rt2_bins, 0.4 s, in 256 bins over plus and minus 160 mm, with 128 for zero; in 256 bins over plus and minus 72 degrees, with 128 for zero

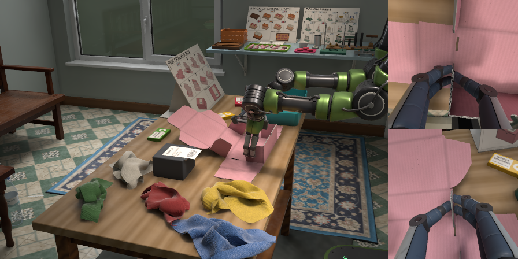R 598 -155 853, 68 -12 -73, -17 -99 0, 0, tips 0 -8 144, 12 5 146, -12 5 145. L 533 69 818, 12 -2 -99, -16 -99 0, 0, tips 0 5 142, 12 -8 146, -12 -7 145. Base. Camera 409 1473 1466, 21 -91 -37, -98 -22 -2

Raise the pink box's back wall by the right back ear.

0 116 130 125 126 117 128 255 128 128 128 128 128 128 128 128 128 128 128 129 128 128 128 255 128 128 128 128 128 128 128 128 128 128 128 128
